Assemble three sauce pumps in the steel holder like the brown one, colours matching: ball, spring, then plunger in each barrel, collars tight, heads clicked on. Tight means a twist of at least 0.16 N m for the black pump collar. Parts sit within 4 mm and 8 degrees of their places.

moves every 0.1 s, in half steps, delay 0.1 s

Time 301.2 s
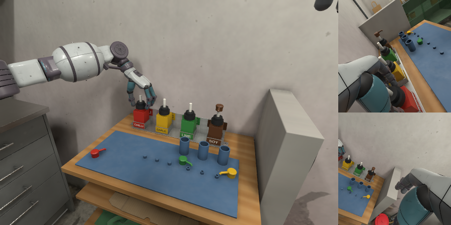C527 R544491301500600500546500589119t521486652i530630654m506630655e582509204 L470590447498600500403498524056t521482653i530406655m506406655e367544383

L501496497501418497500
L502498499501422497500m500501500e435484493
L503500501501424497500
L503498501503424498500e468496494
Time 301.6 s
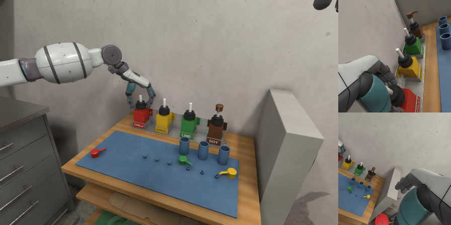C527 R543491301500600500546500589119t521486652i530630654m506630655e582509204 L470590447498600500406498466057t521480653i530403655m506404655e351543381

L502500499503424498500
L502500499502424499500
L502500499502420499500
L503500501502414499500e535494507
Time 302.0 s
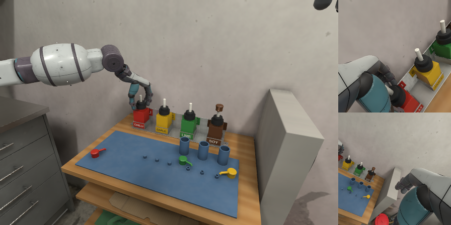C527 R543491301500600500546500589119t521486652i530630654m506630655e582508204 L470589447499600499437499422057t521480653i530403655m506404655e348542381

L503500501503410501500
L504498502501406502500
L503500501501404502500e588498510
L502500503502402503500
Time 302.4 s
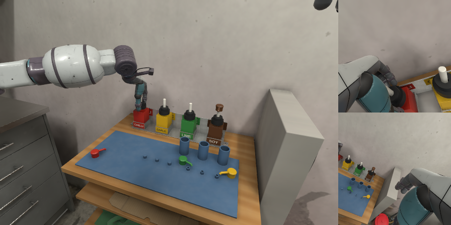C527 R543491301500600500546500589119t521486652i530630654m506630655e582508204 L470589448501600499498499400057t521480653i530403655m506404655e357542382

L502500503502402503500
L503500501500404504500e613500497
L502500499500404504500
L502498499500406504500e611468491
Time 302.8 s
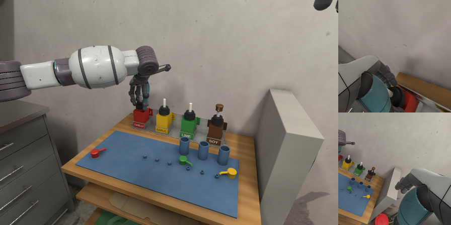C527 R543491301500600500546500589119t521486652i530630654m506630655e582508204 L470589449501600500563500422057t521480653i530403655m506404655e378543382

L502502499499428503500e586448495
L501494502500462504500
L497498499
hold
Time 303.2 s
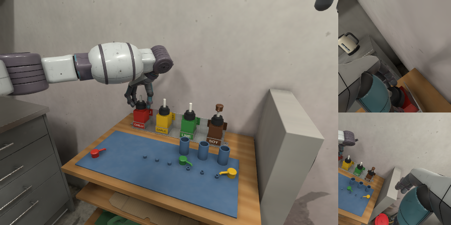C527 R544491301500600500546500589119t521486652i530630654m506630655e583509204 L470589448499600500589501455057t521480653i530403655m506404655e394536381

hold
hold
hold
L502500499
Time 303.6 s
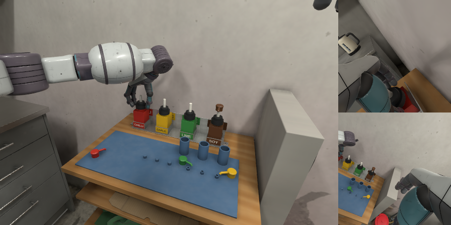C527 R543491301500600500546500589119t521486652i530630654m506630655e582509204 L470589449499600500589501455057t521480653i530403655m506404655e394536381

L502500499
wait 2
Lt500498500i500502500m500502500
Lt500495500i500505500m500505500
Li500505500m500505500
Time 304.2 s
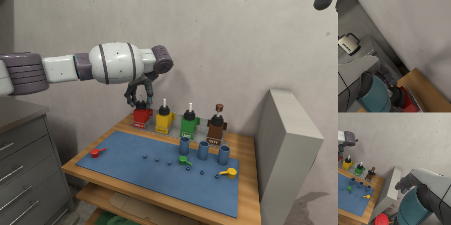C527 R543491301500600500546500589119t521486652i530630654m506630655e582509204 L470589448499600500589501455056t521480653i530404655m506404655e395536381

Lt500495500i500505500m500505500
Lt500501500i500505500m500505500
Lt500501500i500505500m500505500
Li500501500m500506500
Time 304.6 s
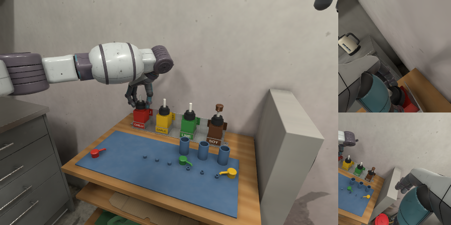C527 R543491301500600500546500589119t521486652i530630654m506630655e582509204 L470589448499600500589501455046t521476654i530410655m506410655e395536381

Lt501493499i500503499m500501499
Lt501482497i500508498m500503498
Lt502473494i500514496m500505497
L500500500502506499500t502473493i499516496m500508497e490492504
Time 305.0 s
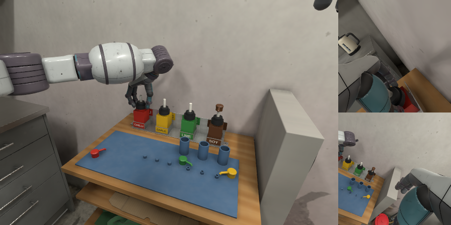C527 R543491301500600500546500589119t521486652i530630654m506630655e582509204 L470589448499600500589501455043t521476653i530412654m506412654e395536381

L502498499499538498500t502474494i499517496m500509498e452470510
L500498500499574498500
L497498499499594498500e393476513
L498500497499598498500
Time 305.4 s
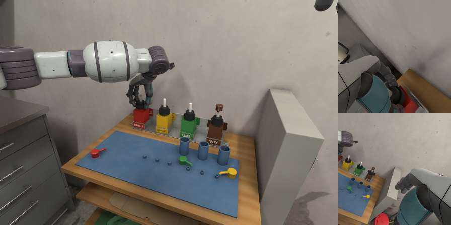C527 R544491301500600500546500589119t521486652i530630654m506630655e583509204 L471589449499600500574501433041t521474653i530412654m505413654e386532383

L498500497499598498500
L499500498499596498500
L499500498499596498500
L499500498498596497500
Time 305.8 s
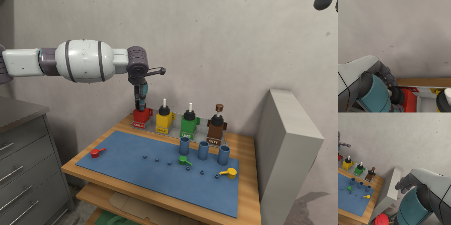C527 R543491301500600501546500589119t521486652i530630654m506630655e582508203 L471590448498600500514500401041t521474653i530412654m505413655e365531384

L498498497500594496500e422506491
L496498498500590496500
L497498499498584497500
L498498501498578497500e475508494
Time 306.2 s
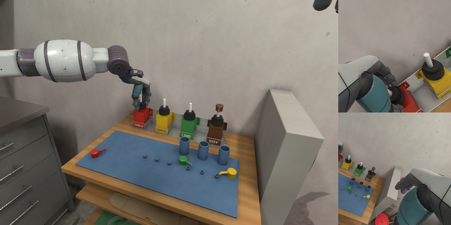C527 R543491301500600500546500589119t521486652i530630654m506630655e583509204 L471590447498600501449500414041t521474653i530412654m505413655e350533382

L498498501498572497500
L498498501499572498500
L498502501497572499500
L500500500497572499500
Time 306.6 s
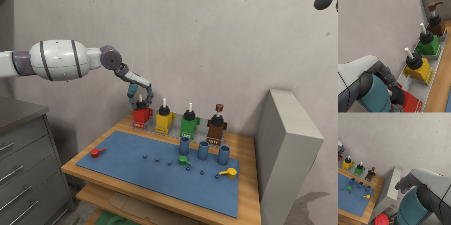C527 R543491301500600500546500589119t521486652i530630654m506630655e582508204 L470590447499600501412499453041t521474653i530412654m505413655e347535381

L500500500497574499500
L500498500498578501500e573542505
L498500501498584501500
L500504500498586501500
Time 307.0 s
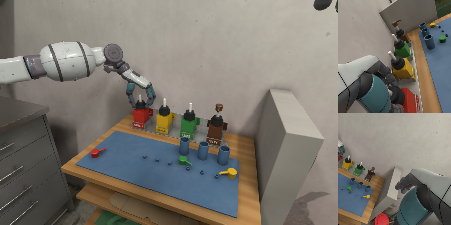C527 R543491301500600500546500589119t521486652i530630654m506630655e582508204 L470590447500600501400500504041t521474653i530412654m505413655e357542382

L500500500498562501500
L502500499499528503500
hold
hold
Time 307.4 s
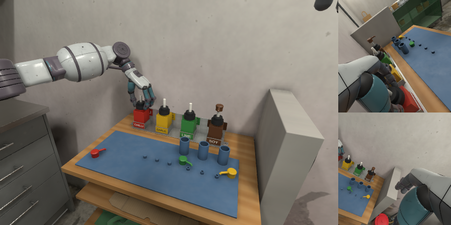C527 R544491301500600500546500589119t521486652i530630654m506630655e583509204 L470590447500600500411500546041t521474653i530412654m505413655e372543383

hold
hold
hold
L498500501
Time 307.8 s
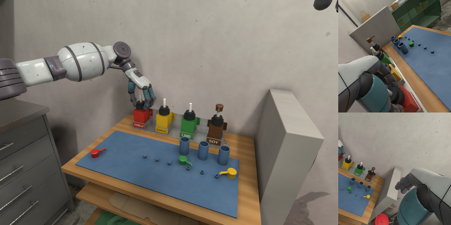C527 R543491301500600500546500589119t521486652i530630654m506630655e582509204 L470590447500600500411500546041t521474653i530412654m505413655e373543383

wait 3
Lt500484497i500511498m501506498
Lt500497500i500502500m500501500
Lt500501500i500499500m500499500
L498500501501498502500
L500500500501496502500t500500499i500499500m500499500
L500500500500490500500t500501500m500499500
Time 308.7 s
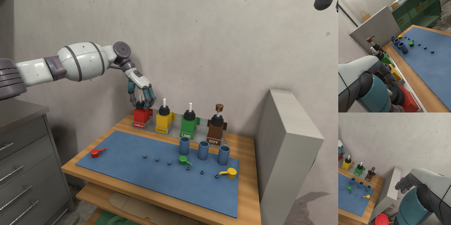C527 R543491301500600500546500589119t521486652i530630654m506630655e583509204 L470590447499600500411499545045t521476653i530410655m505411655e373543383

L500500500500462500500t500504500i500496500m500496500
L498500501500432500500t500506500i500493500m500492500e412508495
L497498499502418499500t500504500i500494500m500494500
L499496498501418497500t500501500i500497500
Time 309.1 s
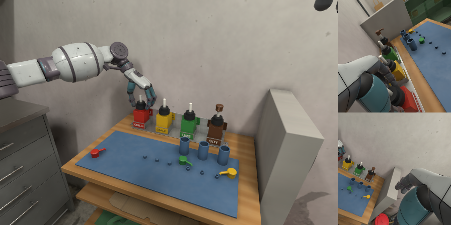C527 R544491301500600500546500589119t521486652i530630654m506630655e583509204 L470590448498600500402498520052t521479653i530407655m505407655e363544382

L501498497501420497500e429486492
L503500501502424496500
L504498500502426496500
L502500499501426497500
